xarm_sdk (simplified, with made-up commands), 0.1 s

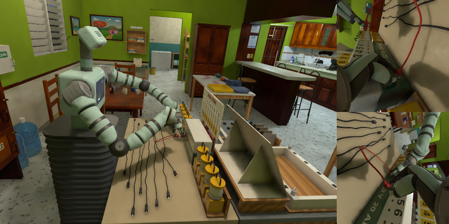R 534 -109 142, 42 0 -91, -1 100 0, 3, tips 13 28 104, 13 49 105, 6 38 52. L 606 55 50, 42 0 -91, -1 100 0, 1, tips 14 -30 104, 14 -50 105, 6 -38 53. Base. Camera 376 -1091 676, 10 92 -37, 99 -8 6
right.set_servo_cartesian([533.5, -108.8, 141.5, 179.9, 25.1, -179.7])
right.set_gripper_position(26)
right.move_thumb(13.2, 28.5, 104.1)
right.move_index(13.2, 49.1, 105.3)
right.move_middle(5.7, 38.1, 52.3)
left.set_servo_cartesian([605.7, 55.5, 49.7, -180.0, 25.1, -179.4])
left.set_gripper_position(9)
left.move_thumb(13.9, -30.4, 104.2)
left.move_index(14.3, -49.7, 105.1)
left.move_middle(5.6, -38.0, 53.1)
base.move(0.0, 0.0, 0.0)

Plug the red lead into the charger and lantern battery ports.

right.set_servo_cartesian([533.4, -108.9, 141.6, 179.9, 25.1, -179.7])
right.set_gripper_position(3)
right.move_thumb(13.2, 38.5, 101.1)
right.move_index(15.0, 39.1, 101.9)
right.move_middle(5.6, 37.5, 52.7)
left.set_servo_cartesian([605.8, 54.6, 49.9, -179.9, 25.0, -179.5])
left.set_gripper_position(0)
left.move_thumb(13.9, -33.3, 103.2)
left.move_index(14.6, -45.7, 104.2)
left.move_middle(5.6, -37.5, 52.5)
